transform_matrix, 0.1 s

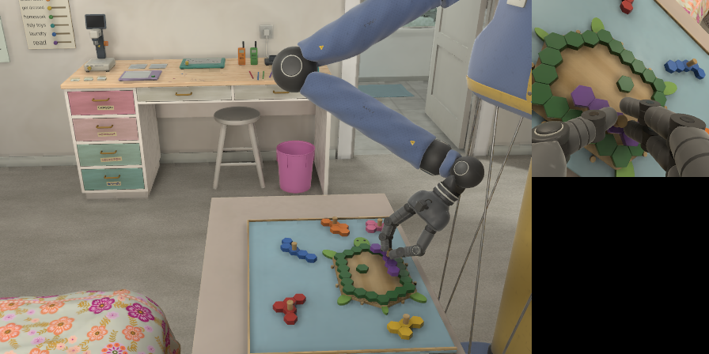R 401 -71 75, 60 -18 -78, 20 -91 36, 4, tips 0 -15 177, 15 8 177, -15 15 179. Camera 1095 912 833, -31 -85 -43, -94 35 -1
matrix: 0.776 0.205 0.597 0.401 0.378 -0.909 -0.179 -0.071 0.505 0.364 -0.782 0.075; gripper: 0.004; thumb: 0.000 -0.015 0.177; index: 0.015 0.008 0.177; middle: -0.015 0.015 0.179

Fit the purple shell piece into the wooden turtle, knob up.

matrix: 0.772 0.214 0.599 0.402 0.376 -0.913 -0.157 -0.068 0.513 0.346 -0.785 0.073; gripper: 0.000; thumb: 0.000 -0.012 0.176; middle: -0.015 0.010 0.176
